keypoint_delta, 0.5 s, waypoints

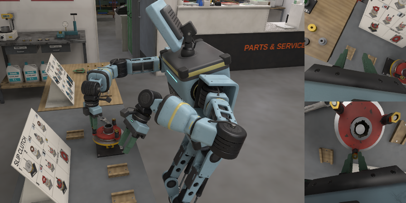R -283 711 1154, 0 100 0, 62 1 -78, 16. L -95 601 829, -46 86 -22, -44 0 90, 45. Base. Camera 855, 1 44 90, 100 -2 0

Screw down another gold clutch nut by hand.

R500500500520500503480500497 L500500500
